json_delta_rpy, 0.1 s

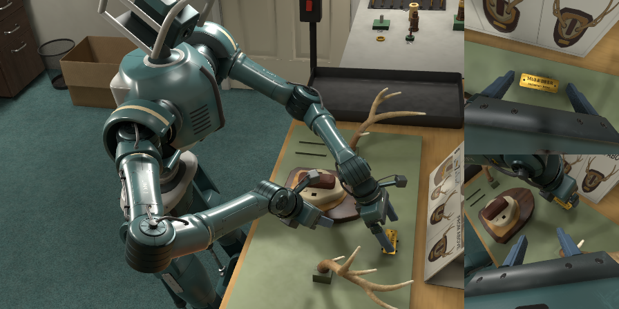R 431 -136 168, 37 58 -73, 84 -54 0, 60. L 601 -41 57, 46 0 -89, 1 -100 0, 104. Base. Camera 629 -1127 1118, -30 75 -60, 95 30 -10

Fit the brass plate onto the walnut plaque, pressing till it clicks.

{"left": {"position": {"x": 0.5, "y": 0.0, "z": 0.6}}}
